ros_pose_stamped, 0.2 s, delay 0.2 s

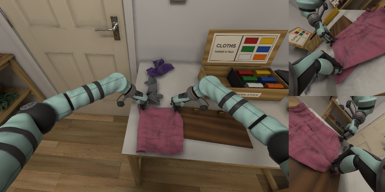R 581 -108 25, 0 0 -100, 23 97 0, 0, tips 12 34 105, 18 42 106, 2 40 105. L 582 61 23, 0 0 -100, -26 97 0, 0, tips 12 -37 105, 19 -44 106, 4 -36 104. Base. Head 5 38. Camera 160 7 564, 68 7 -73, 9 -100 -1
right_pose: {position: {x: 0.5809, y: -0.1076, z: 0.0248}, orientation: {x: -0.114, y: -0.993, z: -0.001, w: 0.002}}
right_gripper: {position: 0.0000}
right_thumb: {thumb_x: 0.0122, thumb_y: 0.0343, thumb_z: 0.1048}
right_index: {index_x: 0.0181, index_y: 0.0421, index_z: 0.1055}
right_middle: {middle_x: 0.0018, middle_y: 0.0401, middle_z: 0.1046}
left_pose: {position: {x: 0.5816, y: 0.0613, z: 0.0229}, orientation: {x: 0.130, y: -0.992, z: 0.000, w: 0.001}}
left_gripper: {position: 0.0000}
left_thumb: {thumb_x: 0.0123, thumb_y: -0.0372, thumb_z: 0.1051}
left_index: {index_x: 0.0187, index_y: -0.0444, index_z: 0.1061}
left_middle: {middle_x: 0.0043, middle_y: -0.0360, middle_z: 0.1039}
base: {forward: 0.0000, left: 0.0000, turn_left: 0.000}
head: {pan: 0.088, tilt: 0.664}

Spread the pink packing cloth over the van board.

right_pose: {position: {x: 0.5863, y: -0.1084, z: 0.0240}, orientation: {x: -0.115, y: -0.993, z: 0.000, w: 0.000}}
right_thumb: {thumb_x: 0.0164, thumb_y: 0.0628, thumb_z: 0.0900}
right_index: {index_x: 0.0152, index_y: 0.0212, index_z: 0.0945}
right_middle: {middle_x: 0.0038, middle_y: 0.0334, middle_z: 0.1009}
left_pose: {position: {x: 0.5880, y: 0.0616, z: 0.0221}, orientation: {x: 0.131, y: -0.991, z: -0.001, w: -0.002}}
left_thumb: {thumb_x: 0.0161, thumb_y: -0.0663, thumb_z: 0.0906}
left_index: {index_x: 0.0154, index_y: -0.0227, index_z: 0.0952}
left_middle: {middle_x: 0.0041, middle_y: -0.0296, middle_z: 0.0998}
base: {forward: 0.0000, left: 0.0001, turn_left: 0.000}
